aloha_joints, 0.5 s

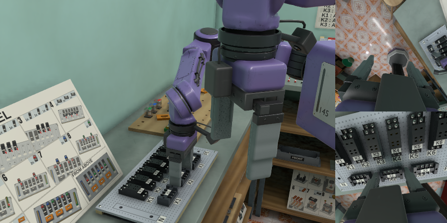R joints 99 40 74 105 -58 -94 131, 483 -133 41, 0 0 -100, -65 -76 0, 70. L joints 155 16 19 74 11 -105 46, 541 250 331, 0 0 -100, 0 -100 0, 94. Torso joints 723. Camera 743 604 549, -26 -88 -39, -96 29 1
[2.712, 0.281, 0.340, 1.298, 0.186, -1.824, 0.810, 1.00, 1.720, 0.704, 1.290, 1.826, -1.019, -1.632, 2.290, 0.75, 0.723]

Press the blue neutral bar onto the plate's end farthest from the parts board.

[2.713, 0.279, 0.341, 1.300, 0.186, -1.822, 0.811, 1.00, 1.811, 0.824, 1.313, 1.909, -0.912, -1.734, 2.289, 0.75, 0.723]
